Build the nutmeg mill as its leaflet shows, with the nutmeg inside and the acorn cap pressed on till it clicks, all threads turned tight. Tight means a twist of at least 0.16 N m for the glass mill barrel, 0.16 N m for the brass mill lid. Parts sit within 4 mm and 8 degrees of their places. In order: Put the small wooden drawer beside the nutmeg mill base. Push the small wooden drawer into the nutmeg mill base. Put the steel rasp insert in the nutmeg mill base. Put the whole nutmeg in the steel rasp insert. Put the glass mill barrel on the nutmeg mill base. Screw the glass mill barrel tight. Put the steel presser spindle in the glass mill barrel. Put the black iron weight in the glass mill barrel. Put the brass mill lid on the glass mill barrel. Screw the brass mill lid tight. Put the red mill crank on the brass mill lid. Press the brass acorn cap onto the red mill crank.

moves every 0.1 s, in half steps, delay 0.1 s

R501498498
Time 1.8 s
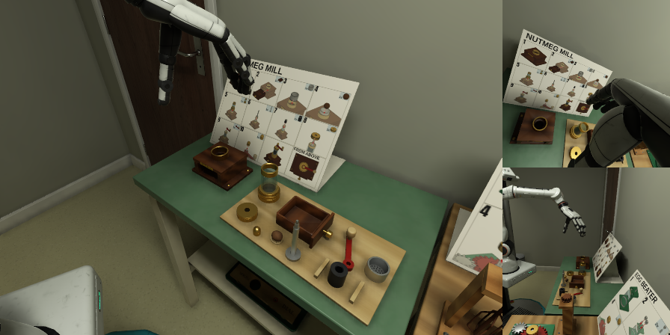C538 R474554391500600500590500543136t521485675i530648677m506649678r482650673l460647646e398497280

R501494498
R499480497e500482500
R499462497e500464500
R501450498e500456500
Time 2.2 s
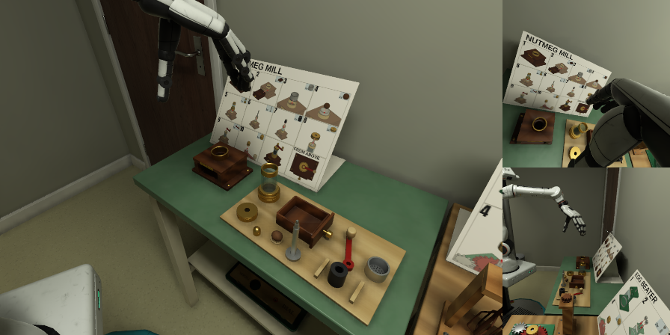C538 R474551391500600500590500543136t521485675i530648677m506649678r482650673l460647646e398495281

R501450498e500458500
R502454496e500460500
R500458496e500460500
R499466497e500460500
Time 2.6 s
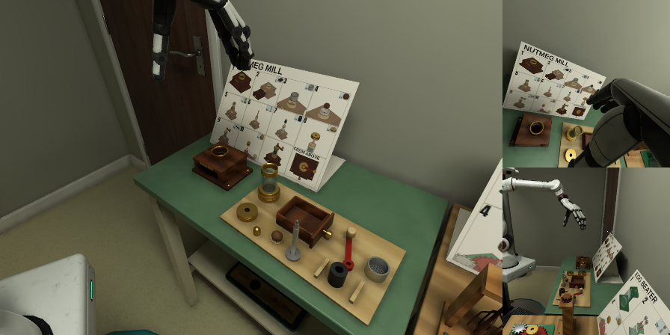C538 R474540391500600500590500543136t521485675i530648677m506649678r482650673l460647646e398486281

R501476498e500464500
R501490498
hold
hold
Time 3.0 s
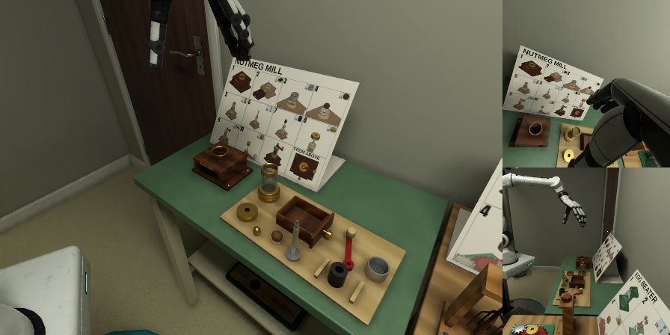C538 R474537391500600500590501543136t521485675i530648677m506649678r482650673l460647646e398479281

hold
hold
B501503500
B506514500
B512528499
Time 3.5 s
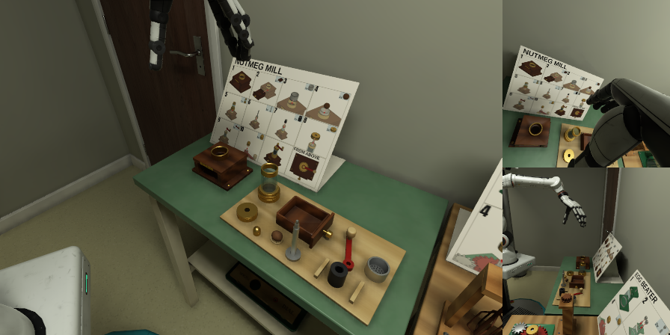C538 R474536391500600500590500543136t521485675i530648677m506649678r482650673l460647646e398479281

B517538499
B518540499
B515533500
B509520500
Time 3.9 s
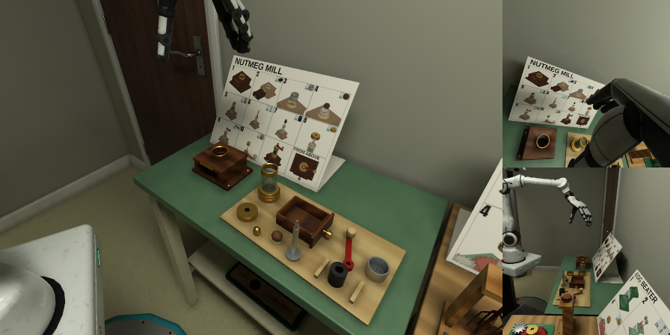C538 R474537408500600500590500543136t521484675i530648677m506649678r482650673l460647646e398479297

hold
hold
hold
hold
